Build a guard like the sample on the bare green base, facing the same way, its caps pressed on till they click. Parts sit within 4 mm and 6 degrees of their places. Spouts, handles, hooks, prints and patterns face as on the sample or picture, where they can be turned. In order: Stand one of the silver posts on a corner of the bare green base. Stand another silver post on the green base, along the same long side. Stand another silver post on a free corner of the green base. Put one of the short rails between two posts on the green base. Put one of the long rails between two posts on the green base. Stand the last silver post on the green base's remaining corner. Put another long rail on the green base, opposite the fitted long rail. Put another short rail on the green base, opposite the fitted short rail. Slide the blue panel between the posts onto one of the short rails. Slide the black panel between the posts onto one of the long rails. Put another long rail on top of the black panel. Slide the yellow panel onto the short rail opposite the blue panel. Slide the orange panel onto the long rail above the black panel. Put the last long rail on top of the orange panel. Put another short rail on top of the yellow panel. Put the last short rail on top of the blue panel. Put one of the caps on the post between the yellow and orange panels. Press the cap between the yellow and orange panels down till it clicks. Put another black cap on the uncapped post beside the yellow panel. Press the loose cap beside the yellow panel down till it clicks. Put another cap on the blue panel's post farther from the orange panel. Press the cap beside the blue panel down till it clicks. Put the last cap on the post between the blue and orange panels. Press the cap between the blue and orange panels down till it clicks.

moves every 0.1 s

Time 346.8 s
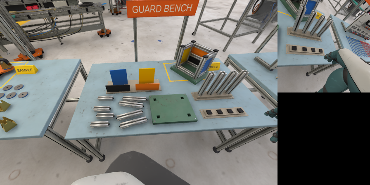C548 R624597294500600500553500585096t515488623i521606624m504606625r487607622l472604602e608501206 E531547

R498498500
E491501
E469503
R499499500 E437507
E403511
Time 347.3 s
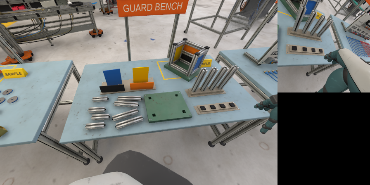C549 R619597301500600500547500588096t515488623i521606624m504606625r487607622l472604602e609501213 E528548

E375515
E356517
E348517
E354516
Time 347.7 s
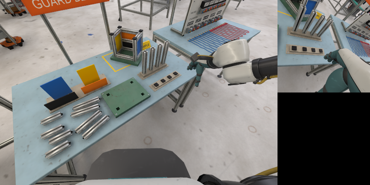C553 R559595357500600500490500600096t515488623i521606624m504606625r487607622l472604602e599500278 E494552

E372514
E402511
E439507
hold
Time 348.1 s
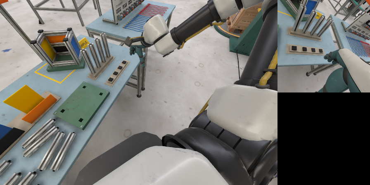C556 R495594371500600500447500585096t515488623i521606624m504606625r487607622l472604602e566499318 E467555

hold
hold
hold
hold
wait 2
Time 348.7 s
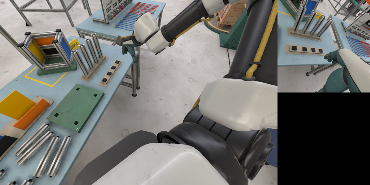C556 R489594371500600500443500582096t515488623i521606624m504606625r487607622l472604602e563499321 E465555

R499494498e502497500
R499486498e502489499
R499476499e502481498
R500471499e502477497
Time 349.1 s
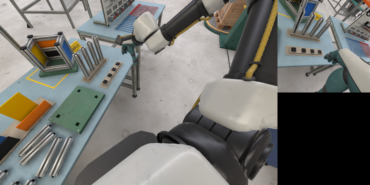C556 R489593371500600500443500582096t515488623i521606624m504606625r487607622l472604602e562499321 E465555

R500473499e502477498
R499477498e501479500
R499480499e501482502
R499480499e501482501
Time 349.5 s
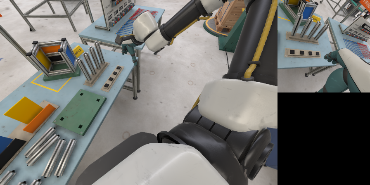C555 R488593372500600500443500582096t515488623i521606624m504606625r487607622l472604602e561498321 E465555

R499480499e502482501
R499484498e501484503
R499490499e502491504
hold
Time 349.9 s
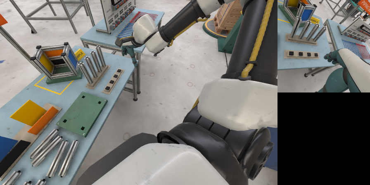C555 R488595373500600500443500582096t515488623i521606624m504606625r487607622l472604602e560498322 E465555

hold
hold
hold
R499498498
hold
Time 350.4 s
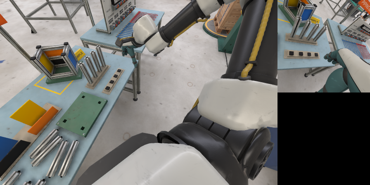C555 R488595373500600500443500582096t515488623i521606624m504606625r487607622l472604602e560498322 E465555

Ri501500500r500494501l500499500
Ri502500500m501500500r500467498l502482507
Rm502500500r502439474l505451500
Rm502500500r502446453l507438474
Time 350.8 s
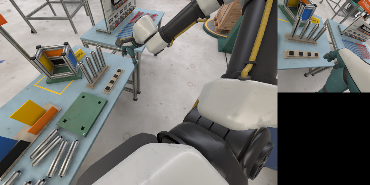C555 R488595373500600500443500582096t515488623i523605624m505606625r486555608l474567608e560498322 E465555

Ri501500500r504471452l505457454
Rr502495472l503486462
Rr500499489l501500481
Rr500500495l501501493
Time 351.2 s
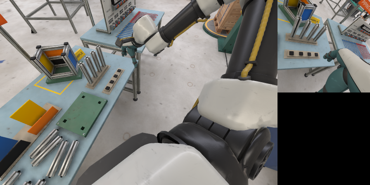C555 R488595373500600500443500582096t515488623i524605624m506606625r490541568l479539562e560498322 E465555

B500499502
B501497509
B503493521
B505488534
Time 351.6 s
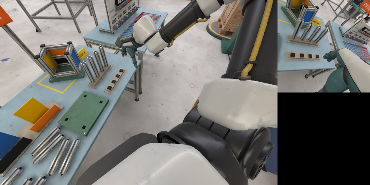C555 R488594373500600500443500582096t515488623i524605624m506606625r490540566l479539560e561498322 E465555

B507484545
B509481555
B510478563
B511475571
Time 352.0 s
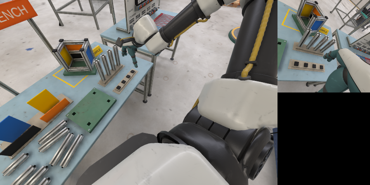C555 R488595373500600500443500582096t515488623i524605624m506606625r490540566l479539560e562498320 E465555

B512473577
B513473579
B513472581
B513472582
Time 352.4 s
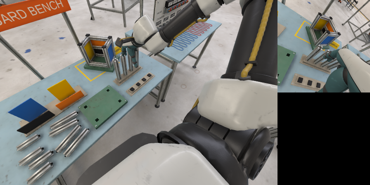C555 R488595373500600500443500582096t515488623i524605624m506606625r490540566l479539560e561498319 E465555

B513473580
B513474576
B511476570
B510478564
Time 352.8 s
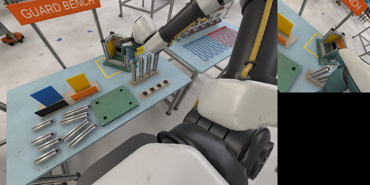C555 R487595372500600500443500582096t515488623i524605624m506606625r490540566l479539560e561498319 E465555

B508481555
B507485543
B505489532
B503493520
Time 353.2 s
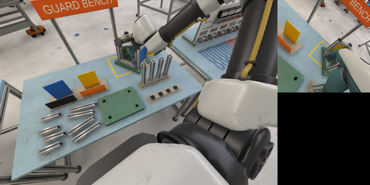C555 R487595372500600500443500582096t515488623i524605624m506606625r490540566l479539560e560498320 E465555

B501497509
hold
hold
hold
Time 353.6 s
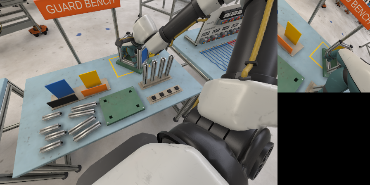C555 R488594372500600500443500582096t515488623i524605624m506606625r490540566l479539560e560498322 E465555

R500499500
hold
hold
hold
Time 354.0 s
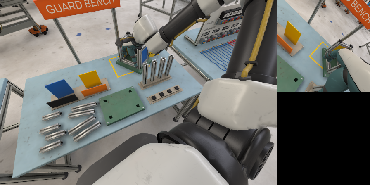C555 R488595373500600500443500582096t515488623i524605624m506606625r490540566l479539560e560498322 E465555

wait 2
R500498500
R502497503501500500500
R505494507502500501500
R509492510503501502500
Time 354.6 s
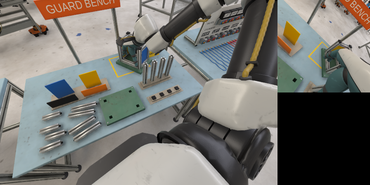C555 R489594374500600501443499582096t515488623i524605624m506606625r490540566l479539560e562499322 E465555

R513490514504501502500
R516489517505501502500
R519489519506502502500
R522490519506502502500
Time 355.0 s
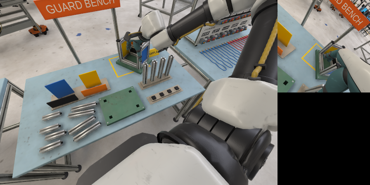C555 R495590381496600507445492583096t515488623i524605624m506606625r490540566l479539560e572505321 E465555

R525491520506502502500
R528493521506502502500
R529496520505502502500
R529500518504502502500
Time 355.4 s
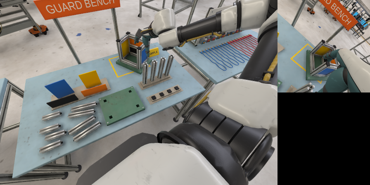C555 R505588389494599514447485583096t515488623i524605624m506606625r490540566l479539560e585518318 E465555

R528504516504502501500
R526508513503501501500
R524511511502501501500
R520514509
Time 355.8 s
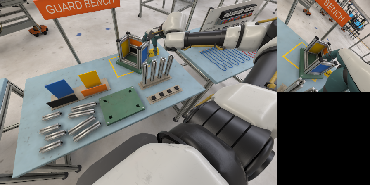C555 R517591396492598519449479584096t515488623i524605624m506606625r490540566l479539560e594536314 E465555

R516516507501500501500
R512517504
R508518502500499501500e503546491
R505517501500498501500e500538495
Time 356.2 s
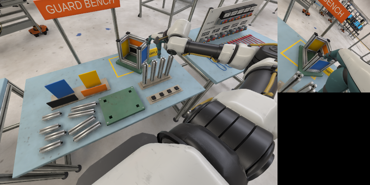C555 R523599399490598520449478583096t515488623i524605624m506606625r490540566l479539560e597554311 E465555

R502516500499498501500e497532494
R500513500499499501500
R499510499499499501500
R498507499
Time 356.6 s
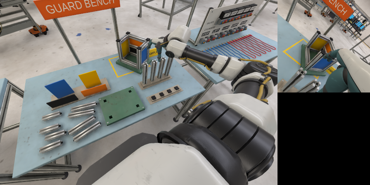C555 R524605399488598518448478582096t515488623i524605624m506606625r490540566l479539560e596566309 E465555

R499503499500499500500
R498501499
hold
hold
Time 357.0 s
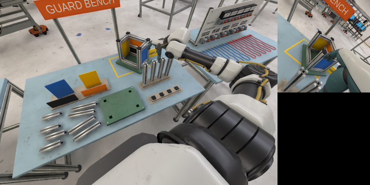C555 R524606399488598518447478582096t515488623i524605624m506606625r490540566l479539560e595568309 E465555

hold
hold
hold
R498497499
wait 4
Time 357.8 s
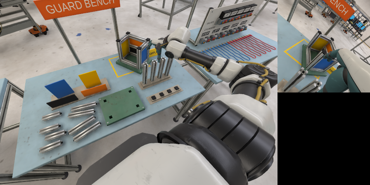C555 R523606399488598518447478582096t515488623i524605624m506606625r490540566l479539560e595568309 E465555

R504498504501501499500
R512498512501503498500
R522499521501506497500
R529502526501508496500
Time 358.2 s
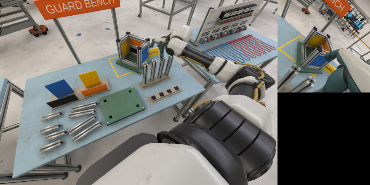C555 R530606405491598519451479585096t515488623i524605624m506606625r490540566l479539560e594571309 E465555

R534505529500508495500
R534509527497508495500
R530514523495507496500
R522519517493505497500
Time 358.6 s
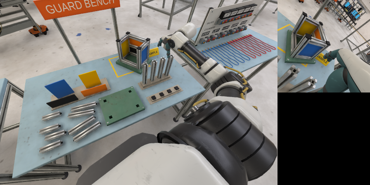C555 R544611415499599515459486590096t515488623i524605624m506606625r490540566l479539560e586581312 E465555

R513521512492502498500
R505521508491500498500
R499517503492498499500
R496513500493498500500
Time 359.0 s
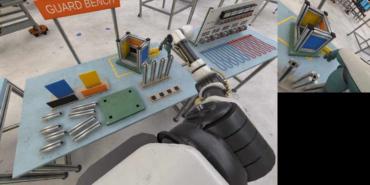C555 R546619418500600504459497591096t515488623i524605624m506606625r490540566l479539560e574587317 E465555

R496507499496499500500
hold
hold
hold
hold
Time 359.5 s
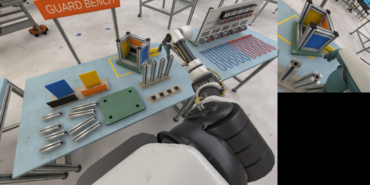C555 R545621418500600500458500591096t515488623i524605624m506606625r490540566l479539560e571589319 E465555

hold
hold
R500498498
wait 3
Rt500509501i500488501m500491500
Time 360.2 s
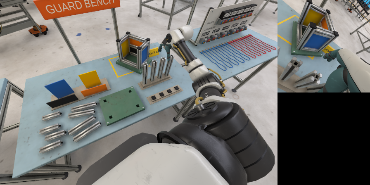C555 R545621418500600500458500591096t515488623i524605625m506606625r490540566l479539560e571588319 E465555

Rt500512501i500485501m500488500
Rt500514501i500487500m500488500
Rt500512500i500489500m500488500
Rt500513500i500488500m500488500
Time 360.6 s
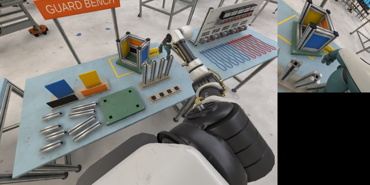C555 R545621418500600500458500591067t515505624i524586625m506589625r490540566l479539560e571588318 E465555

Rt500512500i500495500m500488500
Rt500505500i500495500m500495500
Rt500503500m500495500
Ri500498500m500499500
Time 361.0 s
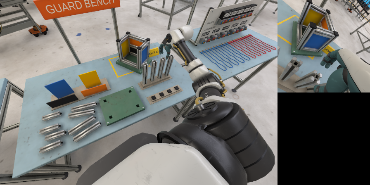C555 R545621418500600500458500591051t515513624i524579626m506580625r490540566l479539560e571588319 E465555

Rt500510499i500495499m500494499r500500498l500500498
Rt500501500i500499500m500499500r500499500l500500499
Rr500500501l500500501
Rr500500501l500500501
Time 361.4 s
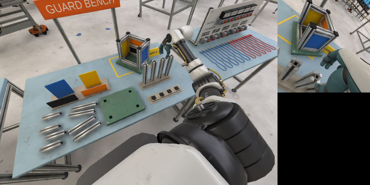C555 R545621418500600500458500591047t515516624i524578625m506579625r490540566l479539560e571588319 E465555

hold
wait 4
R499499499
R499504499
R499511499
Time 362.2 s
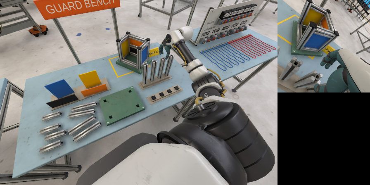C555 R545622418500600500458500591049t515515624i524578625m506579625r490540566l479539560e571589319 E465555

R499521499
R499526499
R500528499
R499524499
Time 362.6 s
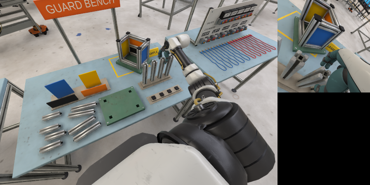C555 R545634418500600500458500591049t515515624i524578625m506579625r490540566l479539560e568593317 E465555

R499517499
R499510498
R500503498
hold
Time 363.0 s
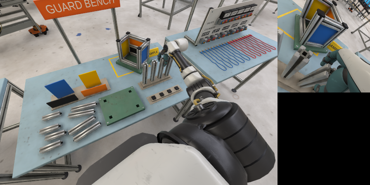C555 R545638418500600500458500591049t515515624i524578625m506579625r490540566l479539560e567595317 E465555

hold
hold
Rt500506500i500495500m500495500
hold
Ri500495500m500495500
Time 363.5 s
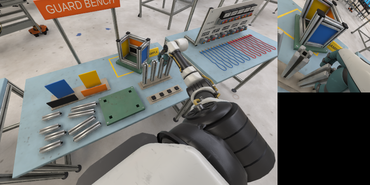C555 R545638418500600500458500591039t515519624i524574625m506574625r490540566l479539560e567595317 E465555

Rt500504500i500495500m500495500
Rt500504500i500495500m500495500
Rt500504500i500495500m500495500
Rt500505500i500495500m500495500
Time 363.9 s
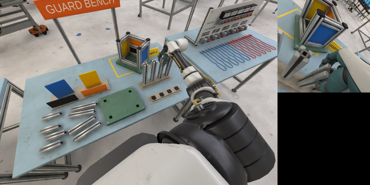C555 R545638418500600500458500591029t515524625i524568626m506568625r490540566l479539560e567595317 E465555

Rt500505500i500495500m500495500
Rt500500499i500497500m500495500
Rt501506499i500497499m500498499
Rt501514497i499494498m500496498r500500497l500500497
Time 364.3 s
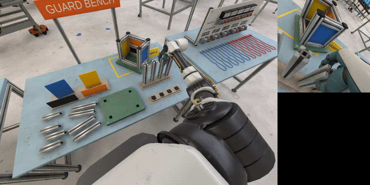C555 R545638418500600500458500591026t515524624i524565626m506565626r490540566l479539560e567594317 E465555

Rt502521494i499492497m500493496l501500497
Ri499491497r500500497
Rt502514496i499492498m500493497r500500497l501501498
Rt501512497m500493498r500500497l501500498
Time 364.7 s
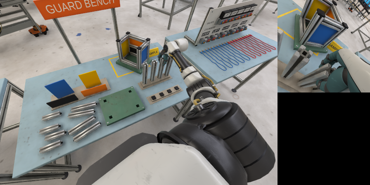C555 R545638418500600500458500591024t515527624i524566625m506566625r490540562l479540556e567595317 E465555

Rr500500497l500500498
Rr500500497l500500498
hold
R499496499r500501497l500501498
R499492499
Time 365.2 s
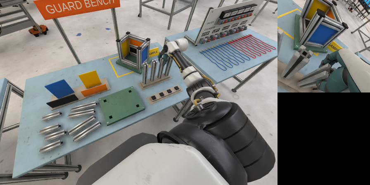C555 R545638418500600500458500591024t515526624i524565625m507566625r490540559l479540554e567595317 E465555

R499484499t502515497l500501498
R499474499t502516496i499491498m499492497r499501499
R496469501500499500500t502518495l500501499
R488467506500497500500t502519494i498490497m499491496r500502499
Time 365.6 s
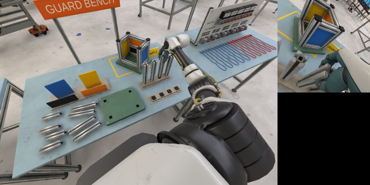C555 R545632418500600500458500591024t515526624i524565626m506565625r490541557l478541551e568592318 E465555

R477470511500495500500m500491497
R463476514500492500500
R454484510500488500500
R448489499500484500500
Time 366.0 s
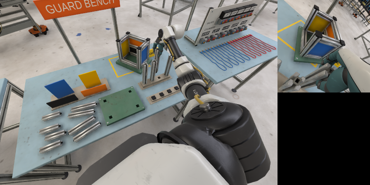C555 R532622423500600500448500585023t515527624i523565626m506565625r490543556l478542551e553590326 E465555

R449492486500482499500
R451494477501481500500
R453496473501481500500
R454497472500481500500
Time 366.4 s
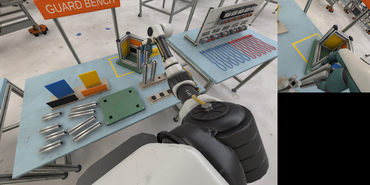C555 R512621416501600500428500569023t515527624i523565626m507565625r490543556l478542551e545593325 E465555

R453497472500481500500
R453497471500481501500
R455499470500481501500
R455499468499480500500
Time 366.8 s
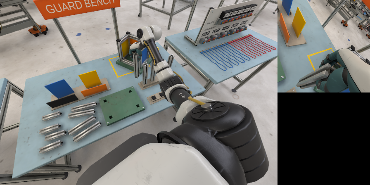C555 R493621405500600501412500547023t515527624i523565626m507565625r490543556l478542551e536597323 E465555

R457499467499481500500
R456498465500481500500
R458500464500481500500
R458500464500481500500
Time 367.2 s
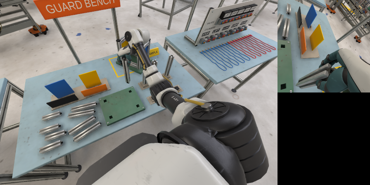C555 R478622394500600501403500525023t515527624i523565626m507565625r490543556l478542551e525601320 E465555

R458500464500481500500
R458500463500481500500
R458501462500481500500
R458501462500481500500
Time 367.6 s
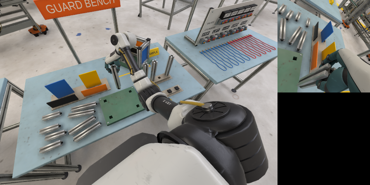C555 R458623378500600501400500494023t515527624i523565626m507565625r490543556l478542551e511603314 E465555

R459500464500481500500
R459500464499481500500
R462500466500482500500
R468500471500485500500
